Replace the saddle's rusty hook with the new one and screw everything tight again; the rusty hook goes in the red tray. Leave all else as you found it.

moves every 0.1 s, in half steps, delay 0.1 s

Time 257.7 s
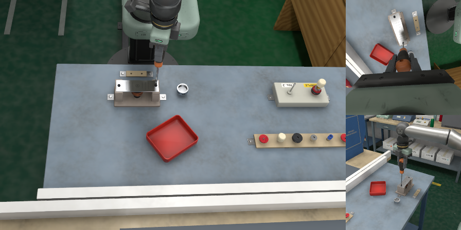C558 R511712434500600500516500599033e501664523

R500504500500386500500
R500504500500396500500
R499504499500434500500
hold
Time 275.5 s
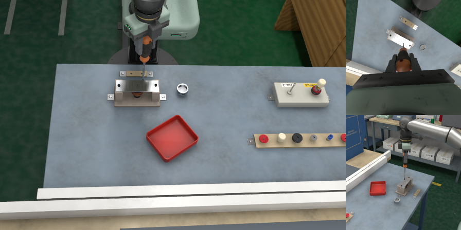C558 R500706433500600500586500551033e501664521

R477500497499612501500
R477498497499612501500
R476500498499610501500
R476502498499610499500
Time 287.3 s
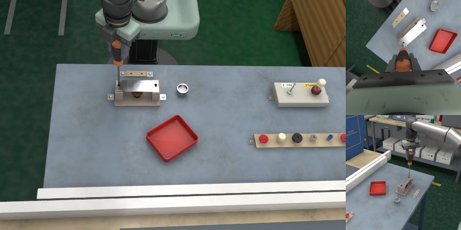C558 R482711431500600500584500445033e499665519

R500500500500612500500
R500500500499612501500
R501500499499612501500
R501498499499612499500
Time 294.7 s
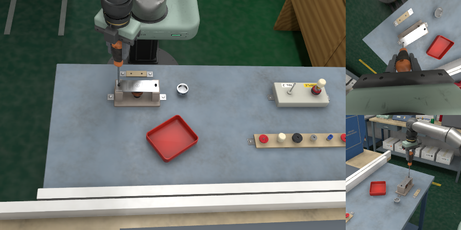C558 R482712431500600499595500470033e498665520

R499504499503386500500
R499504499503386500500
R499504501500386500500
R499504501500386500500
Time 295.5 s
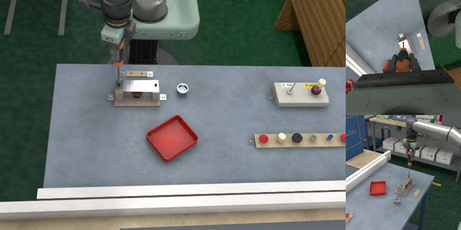C558 R482712431501600500516500599033e493665520

R497504500500386500500
R497504500500394500500
R500504500501434501500
R500504500501476501500
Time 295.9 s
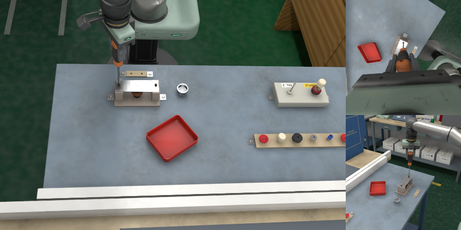C558 R482712431501600500446500584033e490666520

R497504500500494500500
hold
hold
R500498500
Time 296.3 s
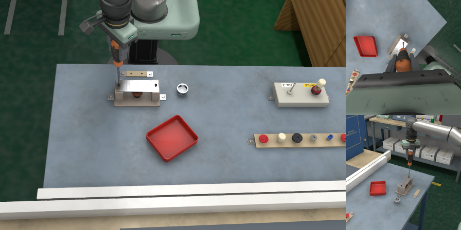C558 R482712431501600500430500572033e490666520

R500492500501506501500
R500492500500546500500
R500496500500590500500
R499498501500608500500
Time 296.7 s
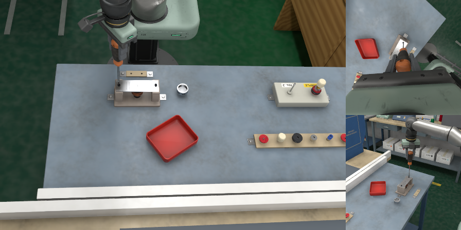C558 R482711431500600501435500576033e490666520

R499498501501612501500
R501500501500612500500
R501502501500610500500
R499500501500612500500
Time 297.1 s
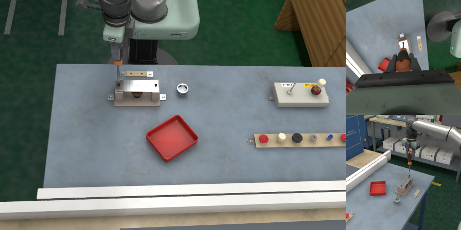C558 R482711431501600500522500598033e493666520

R501500499500612500500
R501500499500610500500
R500500500500610500500
R501500501500612500500
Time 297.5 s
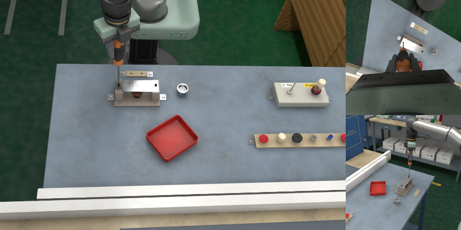C558 R482711431501600499588500547033e495665520

R501498501500612500500
R500498500500612500500
R500500500500612500500
R501500499500610500500
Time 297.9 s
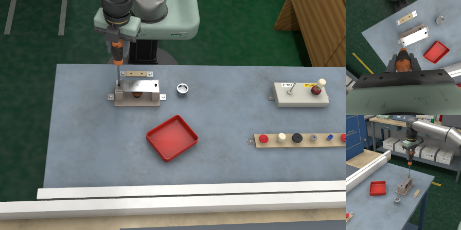C558 R482711432500600499597500475033e498665520

R501500499500610500500
R501500499500612500500
R500500500500612500500
R500500500500612500500
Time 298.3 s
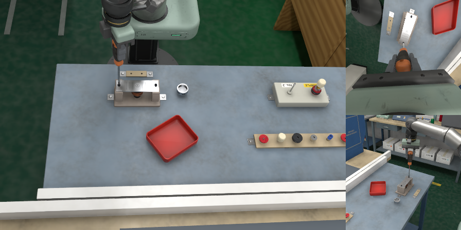C558 R482711431499600500534500406033e500666519

R500500500499612499500
R499500499499612501500
R499500499499602501500
R500506500500564500500
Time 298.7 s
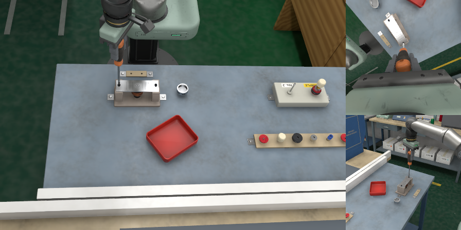C558 R482711431499600500451500413033e503666518

R499510501500514500500
R500508500500456500500
R500504500500410500500
R500504500500390500500
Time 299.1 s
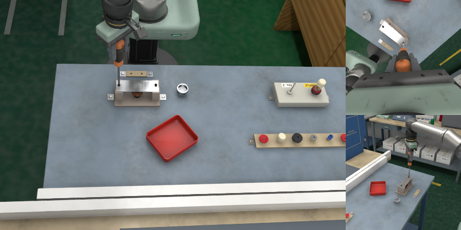C558 R482712431499600500440500420033e504666518

R500504500500386500500
R500504500500386500500
R500504500500386500500
R500504500500386500500
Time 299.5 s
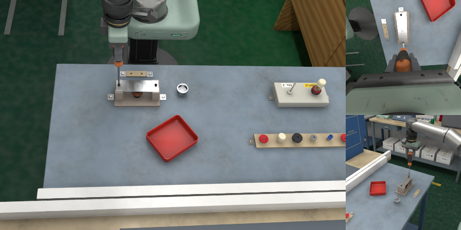C558 R482712431499600499519499402033e501665519

R500504500501386501500
R500504500501386501500
R500504500501386499500
R497504500501386499500
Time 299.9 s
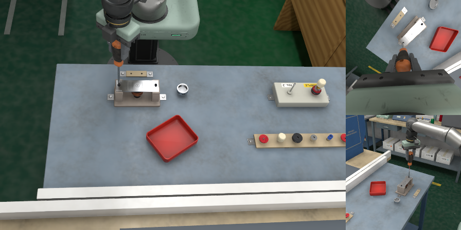C558 R482712431500600499587500450033e498665520

R500504500501386501500
R500504500501386501500
R499504501500386500500
R497504500501386499500
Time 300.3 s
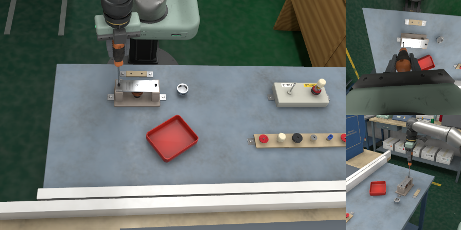C558 R482712431500600499594500533033e496665520

R499504499501386501500
R500504500501386501500
R499504501501386501500
R499504499501386501500
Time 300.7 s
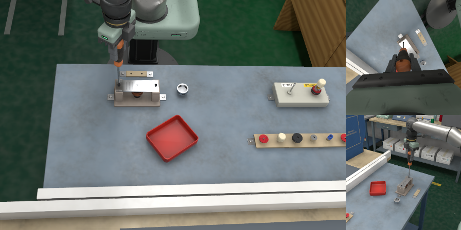C558 R482712431501600500537500593033e493665520

R499504499501386501500
R499504499500386500500
R499504499500394500500
R499504499500434500500
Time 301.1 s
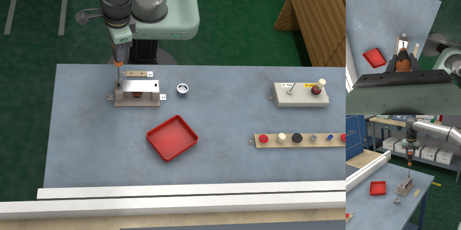C558 R482712431501600500454500589033e491666520

R500504500500476500500
hold
hold
R499498499
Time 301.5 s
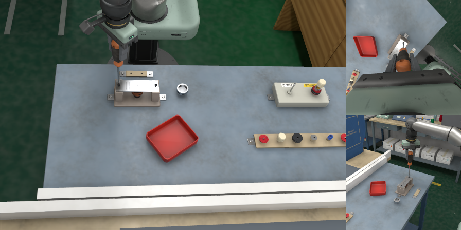C558 R482712431501600500430500572033e490666520

R499492499500506500500
R499492501499546501500
R500496503499590501500
R501498501500608500500
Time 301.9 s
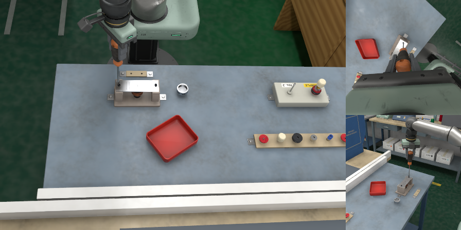C558 R481711431500600500442500581033e490666520

R500500500501612499500
R500500500500610500500
R500500500500610500500
R501500501500612500500
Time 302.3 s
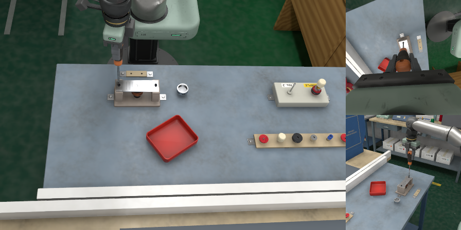C558 R482711431501600500522500598033e493665520

R500500500500612500500
R500500500500612500500
R500500500500612500500
R501500501500610500500
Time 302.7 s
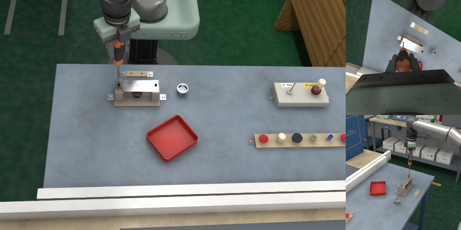C558 R482711431500600499588500547033e495665520

R501498501500610500500
R500498500500612500500
R501500499500612500500
R501500499499612499500
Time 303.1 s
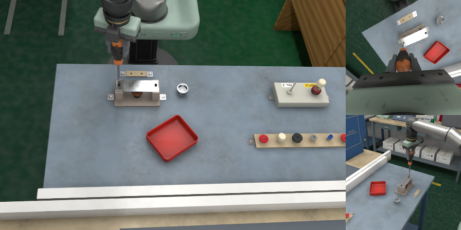C558 R482710432500600499593500464033e498665520

R500500500499610499500
R500500500500610500500
R501500499500612500500
R501500499500612500500
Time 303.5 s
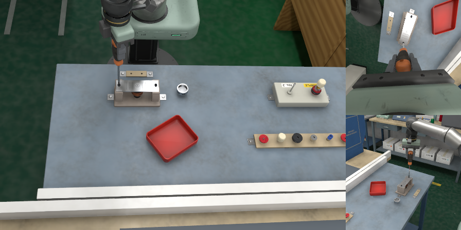C558 R482711431500600500535500406033e500665519

R500500500500612500500
R499500499500612500500
R500500500500604500500
R500506500500564500500
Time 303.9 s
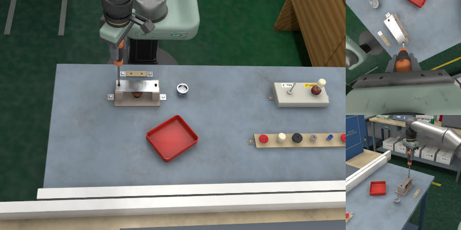C558 R482711431500600500451500413033e503666518

R499510501500514500500
R500508500500454500500
R500504500500410500500
R500504500500390500500
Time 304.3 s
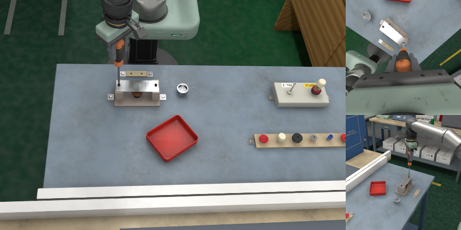C558 R482712431500600500434500425033e504666518

R500504500500386500500
R500504500500386500500
R500504500500386500500
R500504500500386500500
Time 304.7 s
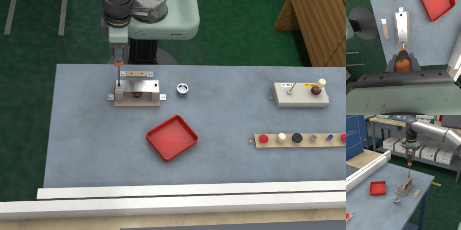C558 R482712431499600499520499402033e501665519

R500504500500386500500
R500504500500386500500
R500504500500386500500
R499504499501386501500
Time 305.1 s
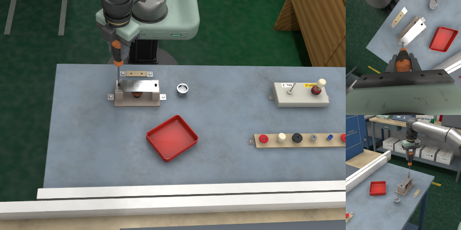C558 R482712432500600499587499450033e498665520

R499504499503386500500
R499504499501386499500
R499504501500386500500
R499504501500386500500
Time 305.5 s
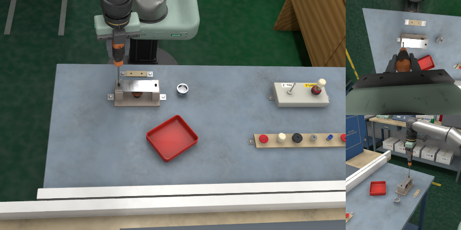C558 R482712431501600500594500533033e496665520

R499504499500386500500
R499504499501386501500
R500504500501386501500
R500504500500388500500
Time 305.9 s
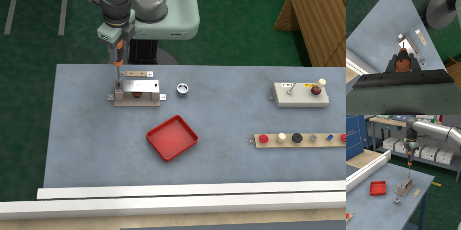C558 R482712431501600500536500593033e493665520

R499504499500388500500
R499504499500386500500
R499504499500394500500
R500504500500434500500
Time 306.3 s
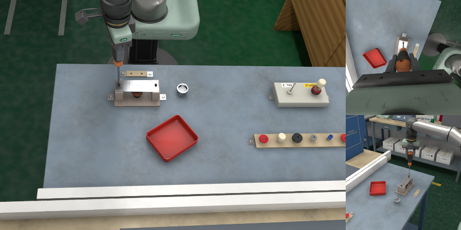C558 R482712431501600500464500593033e491666520

R500504500500476500500
hold
hold
R499496499
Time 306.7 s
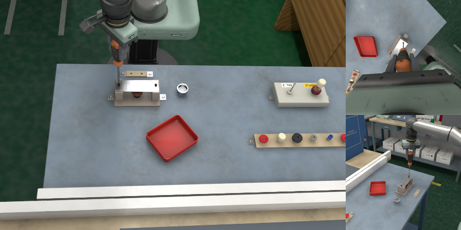C558 R482712431500600500430500572033e490666520

R499488499500504500500
R492474500499536496500
R483466503496572493500
R472472505496592487500
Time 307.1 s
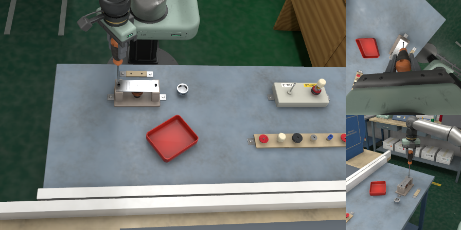C558 R481709431502600500439501580033e490666520

R467480510496602482500
R462488512496606476500
R462492512497604472500
R462498512500604469500
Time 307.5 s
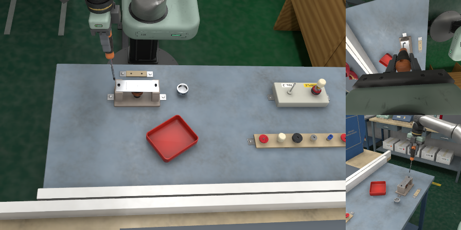C558 R474704433512599491512507599033e488664524

R460502514505604465500
R462502515506602460500
R463506514509600458500
R464510515512598455500
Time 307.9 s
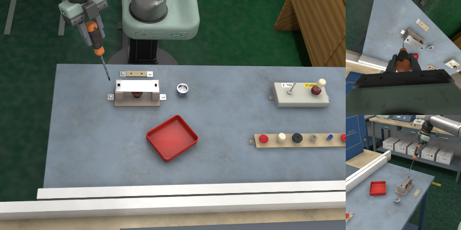C558 R465704436527594478579492561033e487662531

R464512515515596452500
R466514514518594449500
R466516514519592445500
R467518512522590442500
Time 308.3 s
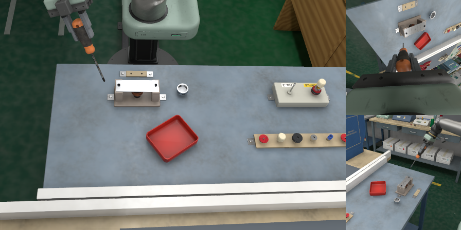C558 R458706439536586465592461499033e486660536

R469520514522588439500
R472524514523586435500
R473526515523582432500
R474530514523580430500
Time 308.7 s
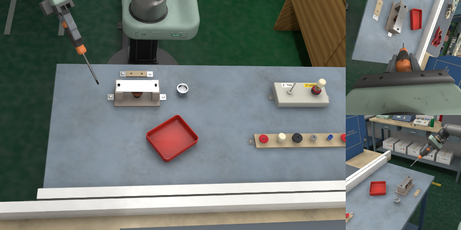C558 R450711442544572447534432435033e485660539

R477532514523578427500
R479536515521574424500
R483542517515570421500
R487552515508568419500
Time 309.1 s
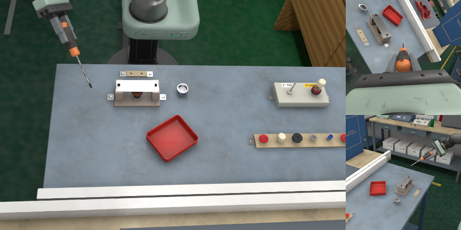C558 R445719445545557431455448428033e485659542

R491562514501566421500
R497576511488558431500
R501586510477552447500
R506594503471542470500
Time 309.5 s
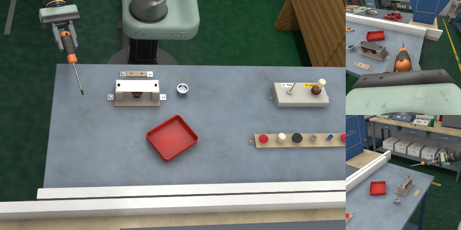C558 R443733448533531411407492463033e483659542

R506596500470534490500
R499588496477524497500
R497574494486514500500
R496552496
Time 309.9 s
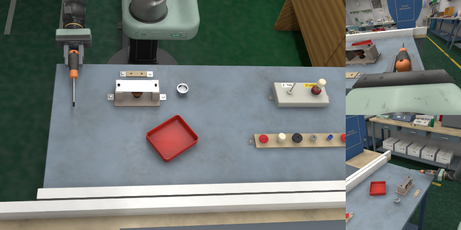C558 R444753449510509401401501490033e472667528

R499532499497502500500
R500518500
R499510499
hold
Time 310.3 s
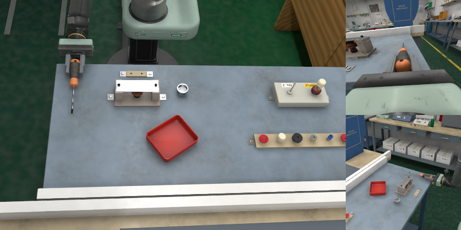C558 R444762448507505400400500493033e465673520

R500500500
hold
hold
R500500500500500500514
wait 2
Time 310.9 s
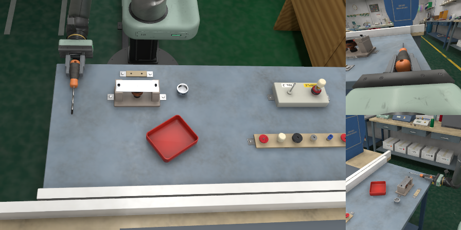C558 R443762448507506400400500493040e465674520

hold
R500496500
R500490500
R509468497501498501500
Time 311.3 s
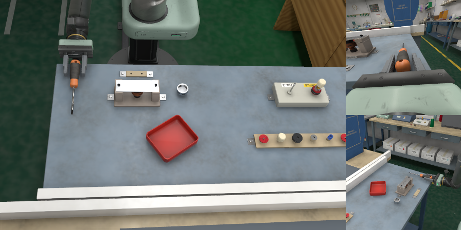C558 R443762448507505400400500493047e465673520

R521436490506496503500
R540420483515486507500
R557426475527472513500
R568442470535460516494
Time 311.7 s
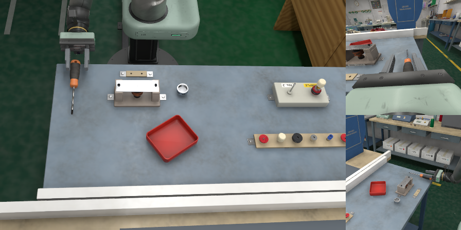C558 R447752446510509401401499489047e476665530

R574462467539454520500
R575480465541450522489
R578494466542446520500
R577508467539448517493
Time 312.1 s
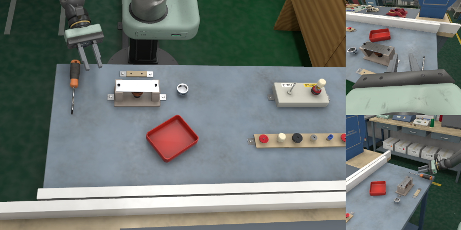C558 R462741440536538415409493458029e487659540

R571520470532456513500
R558524477521468507500
R541524482510482504500
R523520489504494501500
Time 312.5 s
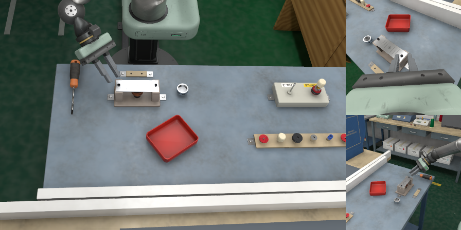C558 R480744432557563447433499426022e487662530

R511514494
R504508499500500500500
hold
hold
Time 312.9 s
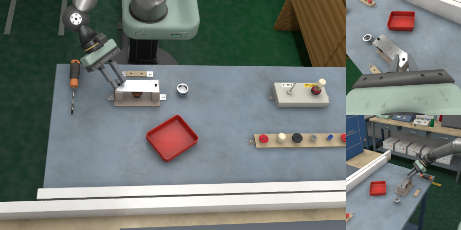C558 R483747430558565450435500424022e486663527

hold
hold
R499500499500500500478
hold
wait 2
